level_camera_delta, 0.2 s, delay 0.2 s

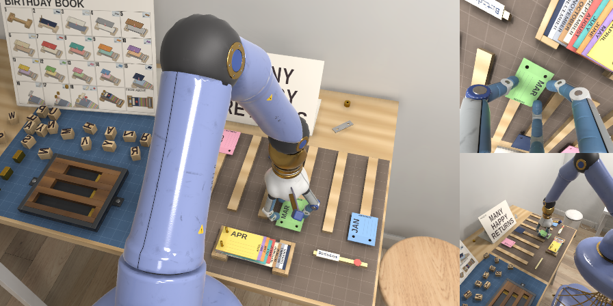R 62 870 529, 1 100 0, -93 1 36, 48, tips 0 -41 147, 22 15 149, -23 15 149. Base. Camera 896, -6 78 62, 100 7 0

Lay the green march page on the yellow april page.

R496465497500525501485t500507500i495490497m505493498 B500500500
